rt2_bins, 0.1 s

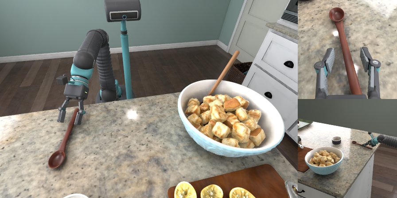R 593 -118 949, 76 -31 -57, -38 -93 0, 53. Camera 1031 68 1401, -72 18 -67, 22 97 2

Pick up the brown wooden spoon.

0 128 128 127 128 128 128 114
